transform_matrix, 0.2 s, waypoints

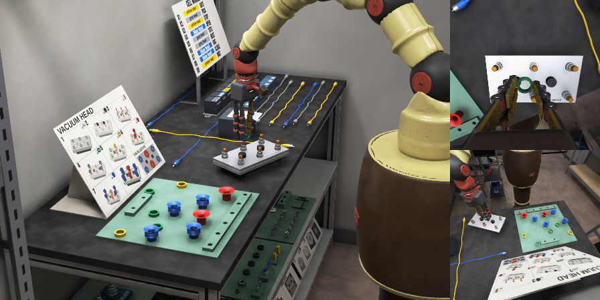R 490 -550 124, 1 0 -100, -68 -73 -1, 30. Camera 510 1630 1006, 2 -92 -40, -100 -2 -1
matrix: 0.733 -0.680 0.007 0.490 -0.680 -0.733 0.001 -0.550 0.004 -0.006 -1.000 0.124; gripper: 0.030

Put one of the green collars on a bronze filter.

matrix: 0.704 -0.711 0.001 0.442 -0.711 -0.704 -0.003 -0.631 0.003 0.002 -1.000 0.124; gripper: 0.000
